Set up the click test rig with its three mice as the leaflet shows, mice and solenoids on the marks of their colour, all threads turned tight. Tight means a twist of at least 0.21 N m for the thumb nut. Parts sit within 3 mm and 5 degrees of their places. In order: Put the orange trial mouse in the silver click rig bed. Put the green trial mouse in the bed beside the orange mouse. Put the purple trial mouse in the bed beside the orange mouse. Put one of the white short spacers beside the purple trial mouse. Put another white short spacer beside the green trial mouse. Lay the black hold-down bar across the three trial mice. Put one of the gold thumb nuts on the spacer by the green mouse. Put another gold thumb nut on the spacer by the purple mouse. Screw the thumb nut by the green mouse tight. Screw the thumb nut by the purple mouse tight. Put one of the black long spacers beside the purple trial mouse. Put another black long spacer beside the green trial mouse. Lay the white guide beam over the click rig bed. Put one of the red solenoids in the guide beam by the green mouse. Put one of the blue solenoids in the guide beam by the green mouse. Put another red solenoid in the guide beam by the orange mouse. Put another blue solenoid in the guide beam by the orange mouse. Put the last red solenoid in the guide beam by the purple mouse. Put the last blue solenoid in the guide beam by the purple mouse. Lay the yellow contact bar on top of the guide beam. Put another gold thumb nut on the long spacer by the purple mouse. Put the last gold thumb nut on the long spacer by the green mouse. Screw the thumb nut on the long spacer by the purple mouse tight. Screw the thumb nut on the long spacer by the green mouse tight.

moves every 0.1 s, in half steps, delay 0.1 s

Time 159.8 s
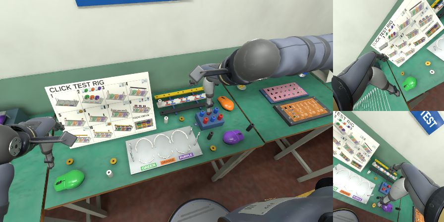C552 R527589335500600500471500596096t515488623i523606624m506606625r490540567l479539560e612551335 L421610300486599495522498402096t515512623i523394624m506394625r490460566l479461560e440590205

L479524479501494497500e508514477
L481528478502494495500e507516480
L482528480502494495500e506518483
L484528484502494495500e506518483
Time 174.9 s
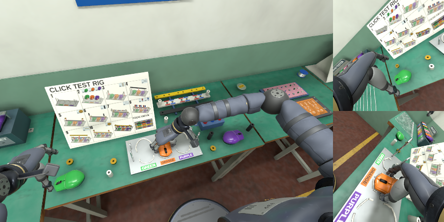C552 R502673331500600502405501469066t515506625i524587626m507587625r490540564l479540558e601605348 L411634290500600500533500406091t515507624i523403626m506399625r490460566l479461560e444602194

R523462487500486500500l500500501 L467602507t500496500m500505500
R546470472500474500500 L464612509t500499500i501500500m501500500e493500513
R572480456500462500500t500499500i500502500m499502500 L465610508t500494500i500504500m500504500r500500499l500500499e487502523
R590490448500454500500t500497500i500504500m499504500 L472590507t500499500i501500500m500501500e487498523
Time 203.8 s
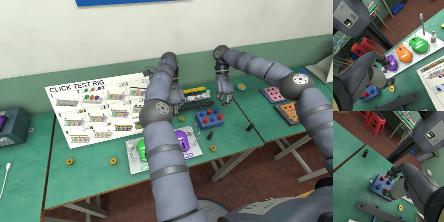C552 R573649386500600500530500405032t515523624i524571626m506571625r490540566l478539560e611591350 L508648366500600499471501596032t515477625i523430625m506430625r490459566l478461559e494592315

B502500500
B512500500
B526500501
B538500505
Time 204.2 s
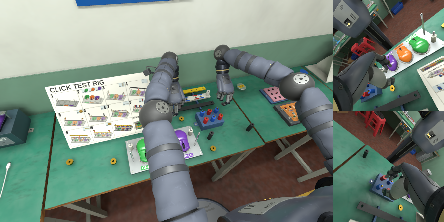C552 R574648388500600501529501404032t515523624i524571626m506571625r490540566l478539560e611591355 L509648369500600500472500596032t515477625i523430625m506430625r490459566l478461559e493592322

B541501508
B536501508
B523501507
hold
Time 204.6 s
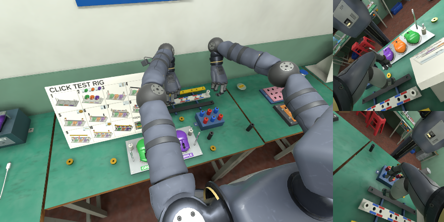C552 R569649404500600499529499404032t515523624i524571626m506571625r490540566l478539560e607591367 L503649385500600499471501596032t515477625i523430625m506430625r490459566l478461559e489592333

hold
hold
hold
hold
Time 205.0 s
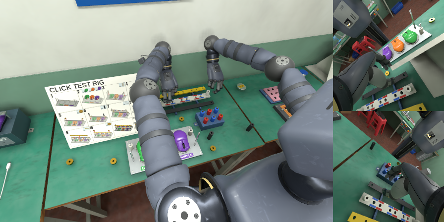C552 R566648406500600500530500405032t515523624i524571626m506571625r490540566l478539560e607589370 L501648385500600499470501595032t515477625i523430625m506430625r490459566l478461559e485590333

hold
hold
hold
hold
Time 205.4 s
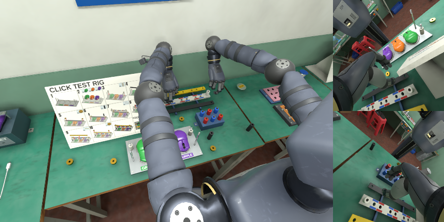C552 R567649406500600499530499405032t515523624i524571626m506571625r490540566l478539560e605591369 L502649386500600499470501595032t515477625i523430625m506430625r490459566l478461559e488592335

hold
R502526499 L500526500 B500500500
R501556502 L499556503
R502574499 L500576500
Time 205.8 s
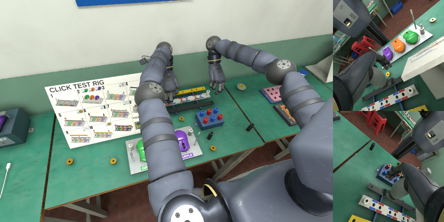C552 R568650405500600500530500405032t515523624i524571626m506571625r490540566l478539560e606592370 L502650385500600500470500595032t515477625i523430625m506430625r490459566l478461559e488593335

R504578495 L501578497
R503580494501502502500e497536499 L502578495503502501500
R503574496t500504500i500495500m500496500 L501574497t500495500i500503500m500504500
R501560497t500505500i500494500m500495500 L499560498t500494500i500504500m500505500
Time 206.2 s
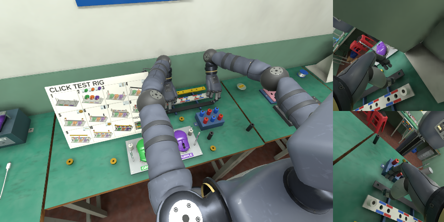C552 R568669404499600500529500404032t515523624i524570626m506571625r490540566l478539560e605602370 L502669384500600500471500596032t515477625i523430625m506430625r490459566l478461559e490605335

R502544499i500494500m500495500 L500544500t500494500i500504500m500505500
R500520500t500504500i500494500m500495500 L500522500t500495500i500504500m500505500
R499506498502500499500t500499500i500494500m500495500 L502506499t500500499i500504500m500502500
Ri500499500m500495500 Li500504500m500499500
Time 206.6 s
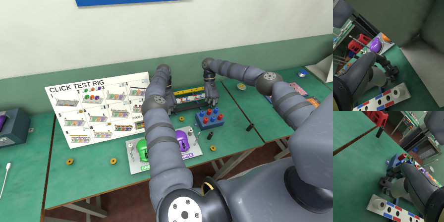C552 R568677404499600500529500404022t515527625i524564626m506564626r490540566l478539560e604606369 L502677384500600500471500596022t515472625i524435625m506435626r490459566l478461559e492609335

Rt501506499i499497499m500498499 Lt500493499i500501500m500503499
Rt501517496i499494498m500496498r500500497l501500498 Lt501483496i499504498m500507497r500500498l501499498
Rt502525492i498490496m499493496 Lt502476493i499508497m500511496r500500497
Rt502524492i498489496m499491496r500500497l501500497 Lt502476492i498511497m499512496l501499497
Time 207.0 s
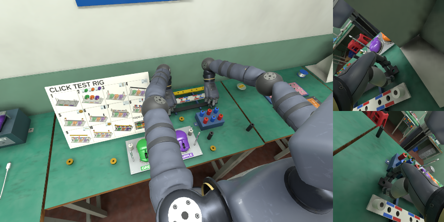C552 R568677404500600501529501404020t515527624i524562626m506563625r490541565l478539559e604606369 L502677384500600500471500596020t515470624i524435625m506435625r490459565l478461559e492609335

Rt502524492i498487496m499489495r500500497 Lt502478492m499512495r500500497
R503496501t502523493l501500498 L502498499r500500497l500500498
R515486503r500500497l501500498 L515486503i499511496l500500498
R532472505l500500498 L533472507r500500497l500500498
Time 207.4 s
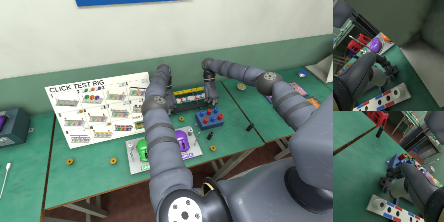C552 R568677404500600501529501404018t515529624i524562626m506563625r490540562l479539556e604606369 L503677384500600500471500596018t515469624i523435625m506436625r490459562l479460556e492609335

R559466508r500501497l500500498 L560466510
R580462508498500501500e573466508 L580462508i499510497r500499497l500499498
R573444496r500501497l500501498e577452503 L573444496e510460506
R550426479e574446498 L550424479
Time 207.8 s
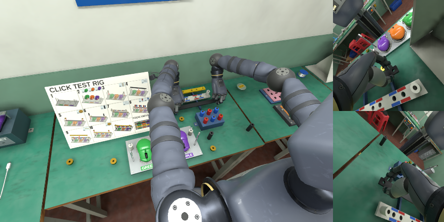C552 R580670406500600500529501404018t515529624i524562626m506563625r490541559l479539554e616600371 L514670386500600500471500596018t515469624i524436625m506436625r490459559l478460554e498606337

R513422457e560446492 L511424457499498498500r500499498l500499498
R479434441r500501499l500501499e533454493 L479436441
R451454431 L450454430
R432470426497500499500 L431470424
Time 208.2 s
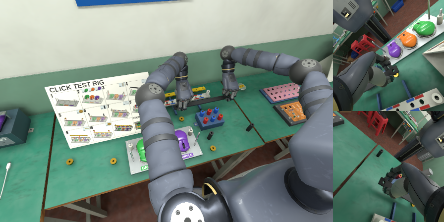C552 R585655398500600500529501404018t515529624i524562626m506563625r490541557l478541552e628589369 L519655378500600500471500596018t515469624i524436625m506436625r490458556l478458551e485593334

R424484423e475488500 L423484422e393476443
R419490424e464488501 L417490425497500499500e405480436
R417494425e455492502 L416494426e415484433
R416494426498500501500e450496500 L416496426e419488428
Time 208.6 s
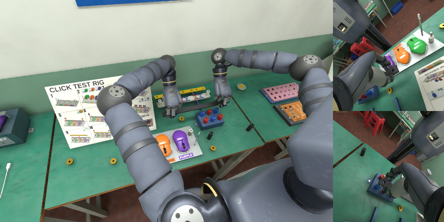C552 R569651382500600500529500404018t515529624i524562626m506563625r490542556l478541551e624585369 L503650362500600500471500596018t515469624i524436625m506436625r490458556l478458551e462586322

R417496427e445500500 L416500426e426492424
R417500427498500501500e440502499 L414502426e432498421
R415504428e434504496 L414504426e438502420
R416508430e430506493 L414508431e447506420
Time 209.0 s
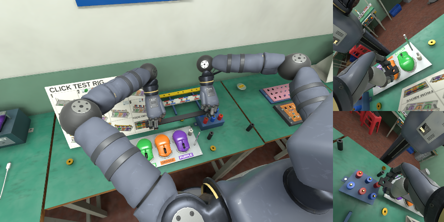C552 R548650364501600499529499404018t515529624i524562626m506563625r490542556l478541551e608585369 L483650344500600499471501596018t515469624i524436625m506436625r490458556l478458551e442584301

R424522437498500501500e431516490 L422524438497500499500e456514428
R437538448e440524490 L434540447e466520443
R462544468 L459546468
R484540488 L483542486
